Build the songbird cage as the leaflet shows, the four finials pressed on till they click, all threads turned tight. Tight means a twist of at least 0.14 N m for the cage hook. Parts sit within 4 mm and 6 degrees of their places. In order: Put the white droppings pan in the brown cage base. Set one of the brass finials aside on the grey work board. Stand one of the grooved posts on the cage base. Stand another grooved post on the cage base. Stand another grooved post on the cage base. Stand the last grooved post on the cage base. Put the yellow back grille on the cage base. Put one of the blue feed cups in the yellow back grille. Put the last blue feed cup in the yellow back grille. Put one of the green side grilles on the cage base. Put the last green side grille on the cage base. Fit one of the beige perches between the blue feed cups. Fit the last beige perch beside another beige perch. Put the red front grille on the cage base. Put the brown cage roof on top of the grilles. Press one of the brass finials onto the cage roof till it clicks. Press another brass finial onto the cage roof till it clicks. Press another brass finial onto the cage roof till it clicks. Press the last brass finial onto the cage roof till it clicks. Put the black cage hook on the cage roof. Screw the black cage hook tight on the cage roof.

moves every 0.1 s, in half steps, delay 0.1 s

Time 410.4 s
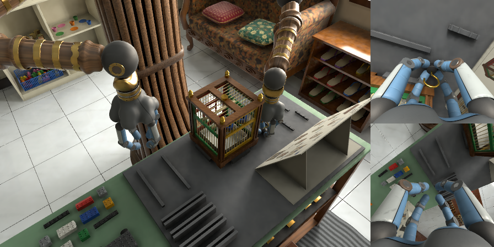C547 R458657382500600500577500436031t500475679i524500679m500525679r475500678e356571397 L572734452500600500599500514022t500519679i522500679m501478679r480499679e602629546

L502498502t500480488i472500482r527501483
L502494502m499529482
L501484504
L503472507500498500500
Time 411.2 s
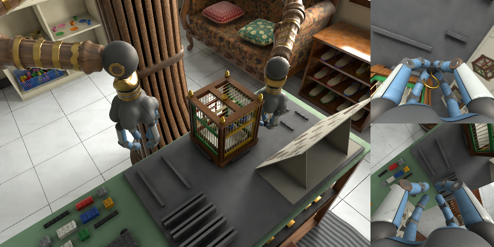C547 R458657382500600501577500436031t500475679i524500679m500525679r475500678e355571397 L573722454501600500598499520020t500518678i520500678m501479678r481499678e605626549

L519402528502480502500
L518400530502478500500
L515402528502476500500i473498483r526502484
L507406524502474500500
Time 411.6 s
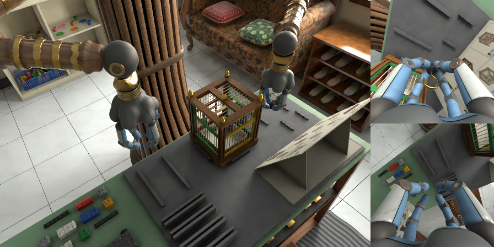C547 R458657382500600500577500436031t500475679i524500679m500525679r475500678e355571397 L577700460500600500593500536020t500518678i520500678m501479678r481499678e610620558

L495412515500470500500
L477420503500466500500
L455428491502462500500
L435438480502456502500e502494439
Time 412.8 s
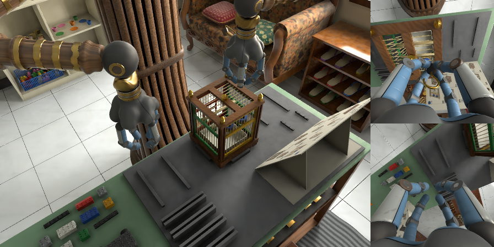C547 R458657382500600500577500436031t500475679i524500679m500525679r475500678e356571397 L539660448501600500522500597020t500518678i520500678m501479678r481499678e614600522

R501498504 L439506477500468502500e474494439
L456512485498476502500e485486456
L473512492498486502500e488498477
L488510500e493506492
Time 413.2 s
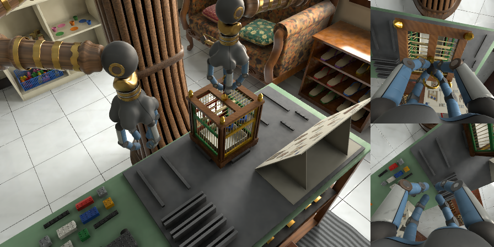C547 R458657382500600500577500436031t500475679i524500679m500525679r475500678e356571396 L526662443501600500501500600020t500518678i520500678m501479678r481499678e607599508

L498506502
hold
hold
hold
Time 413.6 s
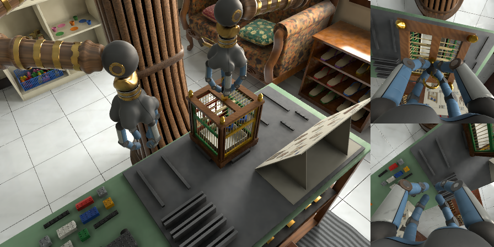C547 R458657382500600500577500436031t500475679i524500679m500525679r475500678e356571396 L525663442500600500500500600020t500518678i520500678m501479678r481499678e606600507

L499500504500494500500
L499504506500490500500
L498508508500490500500
L499512506500492500500
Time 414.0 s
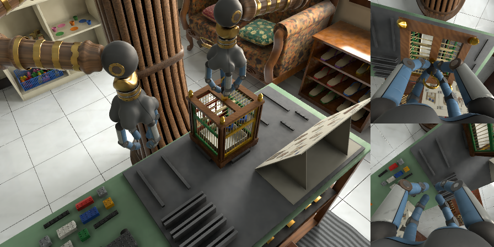C547 R458657382500600500577500436031t500475679i524500679m500525679r475500678e356571397 L525664443500600500495500600020t500518678i520500678m501479678r481499678e606601507

L499512504498494500500
L501512504
L501514504500500500500
L499514504
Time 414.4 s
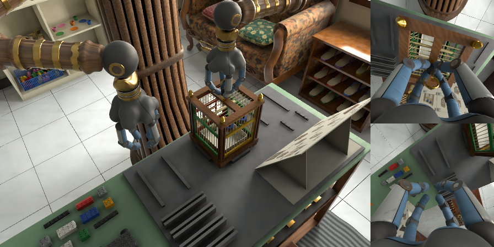C547 R458657382500600500577500436031t500475679i524500679m500525679r475500678e356571397 L525667443500600500491500600020t500518678i520500678m501479678r481499678e606603508

L499510504
L502506502500508500500
L502502502500542500500
L499502504500580500500e513456484
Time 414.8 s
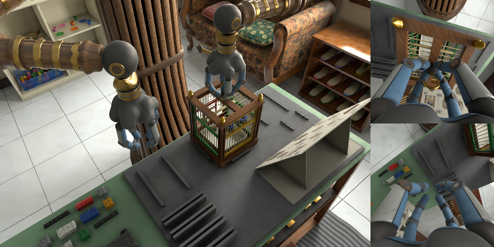C547 R458657382500600500577500436031t500475679i524500679m500525679r475500678e356571396 L525669443500600500498500600020t500518678i520499678m500479678r481499678e605604509

L499502504500598500500
L500502502500602500500
L500502502500600500500e510450484
L501502504500598500500
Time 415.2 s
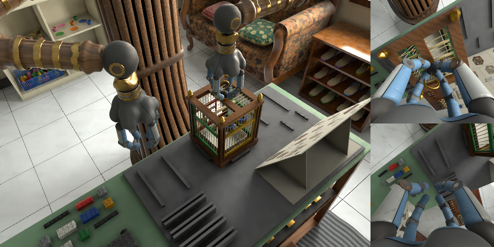C547 R458657382500600500577500436031t500475679i524500679m500525679r475500678e356571396 L525669443500600500565500576020t500518678i520499678m500479678r480500678e608594505

L501502504500596500500
L499500504500596500500e504456482
L499502504500596500500
L499502504500596500500
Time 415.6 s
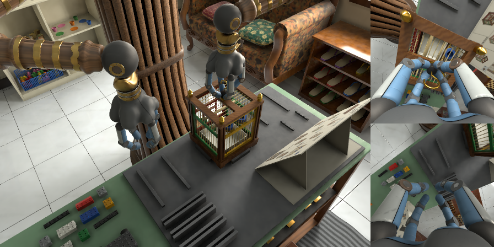C547 R458657382500600500577500436031t500475679i524500679m500525679r475500678e356571397 L525669443500600500599500512020t500518678i520499678m500479678r480500678e610584502

L501500504500596500500e497458483
L501500504500596500500
L499502504500596500500
L499500504500596500500
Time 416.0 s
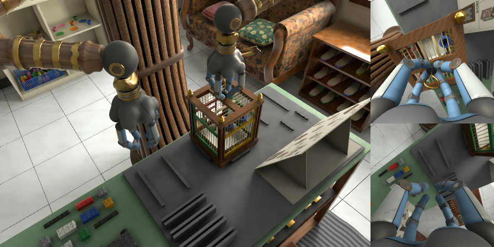C547 R458657382500600500577500436031t500475679i524500679m500525679r475500678e356571397 L525669443500600500582500442020t500518678i520499678m500479678r480500678e610575499

L501500504500596500500e493466484
L501500504500594500500
L501500504500594500500e495464487
L501500504500596500500
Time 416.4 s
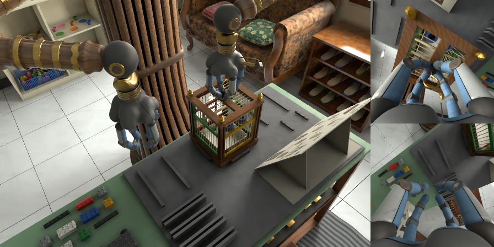C547 R458657382500600500577500436031t500475679i524500679m500525679r475500678e356571397 L525669443500600500513500401020t500518678i520499678m500479678r480500678e608565495

L501500504500596500500
L501500504500596500500
L501500504500582500500e492474488
L501500504500546500500
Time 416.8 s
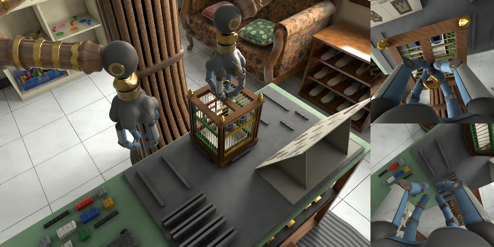C547 R458657382500600500577500436031t500475679i524500679m500525679r475500678e356571397 L525669443500600500446500416020t500518678i520499678m500479678r481500678e607559493

Lm501529482
hold
hold
Lt500488493i482499490m500520489r517501490
Lt500497499i496500498m500505498r504500498
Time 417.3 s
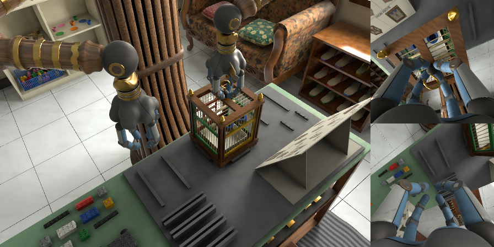C547 R458657382500600500577500436031t500475679i524500679m500525679r475500678e356571396 L525669443500600500441500419020t500518678i520500678m500478678r480500678e607558493

Lt500501500i501500500m500499500r499500500
Lt500501500i501500500m500499500r499500500
Lt500501499i501500499m500498499r499500499
Lt500502499i502500499m500498499r498500499
L500500502t500507500i506500500m500494500r494500500
Lt500508500i506500501r494500501
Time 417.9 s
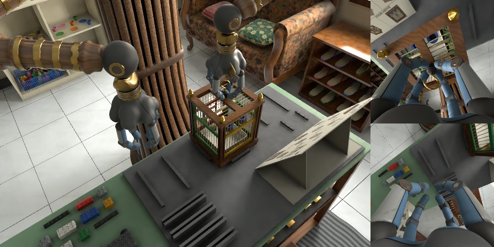C547 R458657382500600500577500436031t500475679i524500679m500525679r475500678e356571397 L525669443500600500441500419027t500522678i523500678m500475678r477500678e607558493

Lt500505500i504500501m500498501r496500501
Li501500501
hold
L501494504
L501492504500488500500
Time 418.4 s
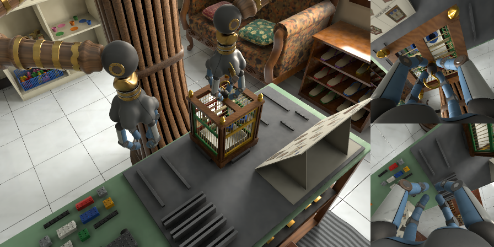C547 R458657382500600500577500436031t500475679i524500679m500525679r475500678e356571397 L525669443500600500441500419036t500528678i528500679m500472679r473500679e607558492

L501494504500454500500t500500501
L501498504500422500500
L501500504500408500500e506528509
L502500502498406500500
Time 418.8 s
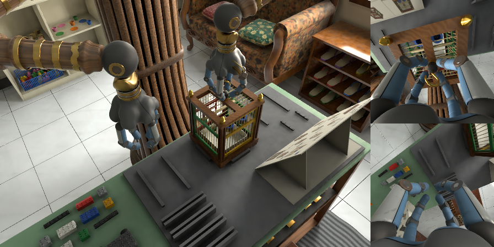C547 R458657382500600500577500436031t500475679i524500679m500525679r475500678e356571397 L525668443500600500470500404036t500528679i528500679m500472679r473500679e608561494

L502500502498406500500
L499500504500404500500e504530509
L499498504500404500500
L500498502500404500500
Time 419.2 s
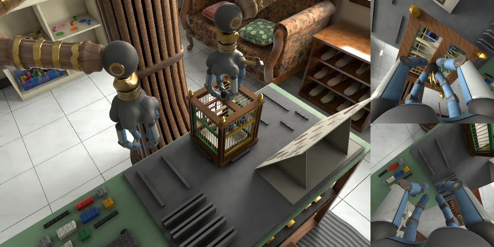C547 R458657382500600500577500436031t500475679i524500679m500525679r475500678e356570397 L525668443500600500542500409036t500528679i528500679m500472679r473500679e609568497

L499500504500404500500e502536511
L501500504498402500500
L501498504498402500500
L499500504500404500500e500536510
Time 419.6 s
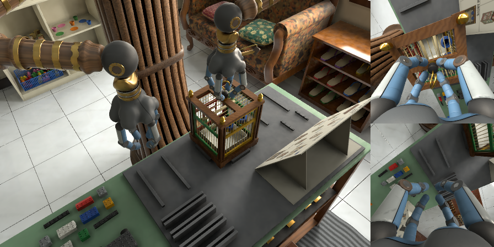C547 R458657382500600500577500436031t500475679i524500679m500525679r475500678e356570397 L525668443500600500596500471036t500528679i528500679m500472679r473500679e610578501

L500500502500404500500
L500500502500404500500
L500498502500402500500e496542511
L502498502500402500500
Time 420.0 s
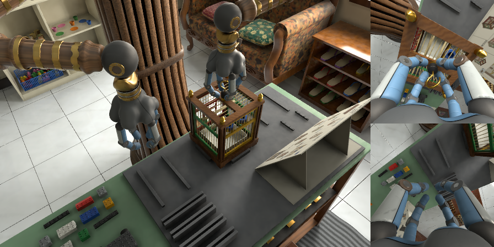C547 R458657382500600500577500436031t500475679i524500679m500525679r475500678e356571397 L525668443500600500594500535036t500528679i528500679m500472679r473500679e610585502

L501500504500404500500
L499500504500404500500e491544512
L499500504500404500500
L499500504500404500500
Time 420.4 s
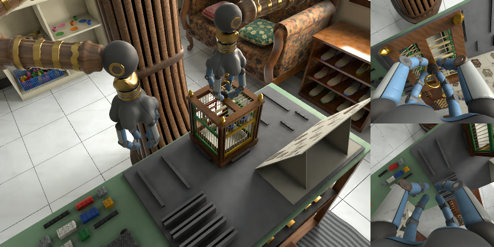C547 R458657382500600500577500436031t500475679i524500679m500525679r475500678e356571397 L525668443500600500544500590036t500528679i528500679m500472679r473500679e608595506

L502500502498402500500e485546513
L502498502498402500500
L499498504500402500500
L499500504500400500500e477552514
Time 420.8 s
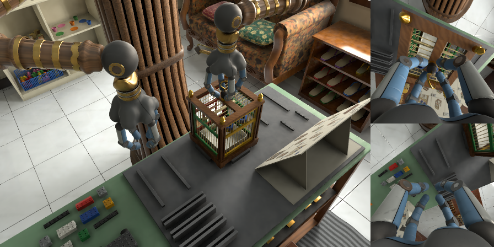C547 R458657382500600500577500436031t500475679i524500679m500525679r475500678e356571397 L525668443500600500471500596036t500528679i528500679m500472679r473500679e605605509

L502500502500398498500
L501500504500398498500e470554514
L499500504498400500500
L500498502498400500500e466556515
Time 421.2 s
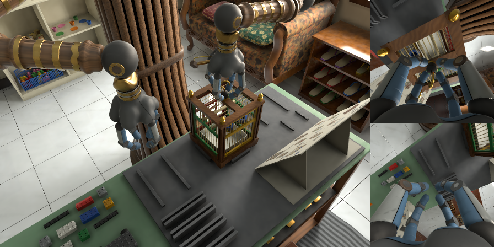C547 R458657382500600500577500436031t500475679i524500679m500525679r475500678e356570397 L525668443500600501412500547036t500528679i528500679m500472679r473500679e599618513

L499498504500396500500
L499500504500396500500e457556511
L500500502498428498500
L500500502498470498500
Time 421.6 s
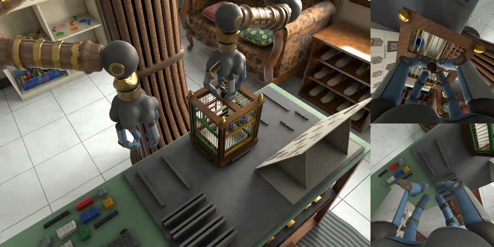C547 R458657382500600500577500436031t500475679i524500679m500525679r475500678e356571396 L525668443499600500405499470036t500528679i528500679m500472679r473500679e591631517

hold
hold
L501498504t500498500i499500500m500501500
Lt500494500i495500500m500505500r504500500
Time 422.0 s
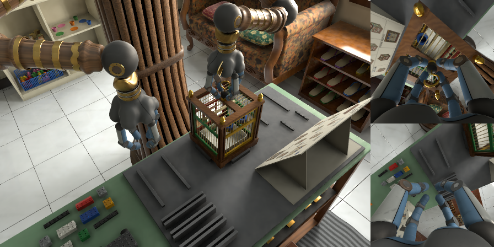C547 R458657382500600500577500436031t500475679i524500679m500525679r475500678e356571396 L525668443500600500410500457036t500528679i528500679m500472679r473500679e589633518

hold
Lt500494500i494500500m500505500r505500500
Lt500494500i494500500m500506500r505500500
Lt500499499i500500499r505500500
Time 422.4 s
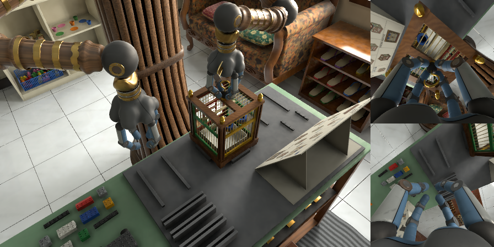C547 R458657382500600500577500436031t500475679i524500679m500525679r475500678e356571396 L525668443500600500409500458025t500522680i524500680m500477679r477500679e589633518

Lm500501499r505500500
Lt500495498i494500498m500505498r503500499
Lt500488495i484500493m500513493r510500494
Lt500484493i479500490m499519490r515500490
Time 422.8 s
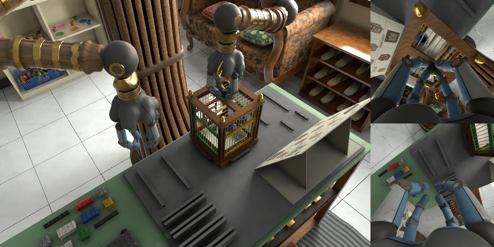C547 R458657382500600500577500436031t500475679i524500679m500525679r475500678e356571396 L525668443500600500409500458023t500521680i523500679m500478680r480500679e589633518

Lt500486493m500519490r516501491
Li482501491e505490495
L500502502e513482495
L502502502500520500500e529460488
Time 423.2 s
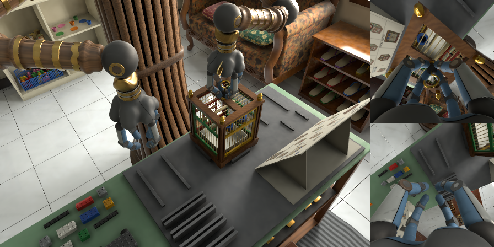C547 R458657382500600500577500436031t500475679i524500679m500525679r475500678e356571396 L525669443500600500409500458021t500519679i521499679m500479679r480499678e589633517

L501500504500546500500i482501490r516501491e536452483
L501500504500558500500t500485492i480502489m501521488r518500489
L501500504502570500500t500483491i477502487m502524486r521500488e528458485
L500500502502588500500i476502487m502525486r522500487
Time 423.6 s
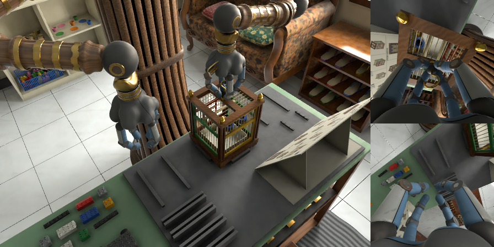C547 R458657382500600500577500436031t500475679i524500679m500525679r475500678e356571396 L525669443501600500400501492020t500519679i521499679m499479679r480500678e596624515

L499500504500598502500e532440482
L501498504500602502500
L502498502500602500500
L502500502502600500500e521444480
